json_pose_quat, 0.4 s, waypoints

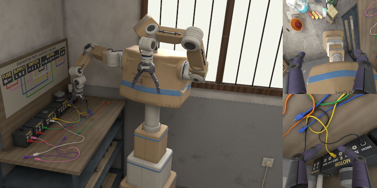R 14 -620 94, -18 -32 -93, 86 -51 1, 40, tips 0 -29 146, 0 28 146. L 276 68 452, 0 0 -100, 0 -100 0, 126, tips 0 75 146, 0 -74 147. Base. Camera 1508 630 981, -83 -40 -38, -44 90 3
{"right": {"position": [0.014, -0.620, 0.094], "rotation": [0.097, 0.854, 0.486, -0.159], "gripper": 0.040, "thumb": [0.000, -0.029, 0.146], "index": [0.000, 0.028, 0.146]}, "left": {"position": [0.276, 0.068, 0.452], "rotation": [0.001, -1.000, -0.001, 0.002], "gripper": 0.126, "thumb": [0.000, 0.075, 0.146], "index": [0.000, -0.074, 0.147]}, "base": [0.000, 0.000, 0.000]}

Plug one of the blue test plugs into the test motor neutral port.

{"right": {"position": [-0.044, -0.586, 0.089], "rotation": [0.027, 0.973, 0.163, -0.160]}, "left": {"position": [0.275, 0.069, 0.452]}}
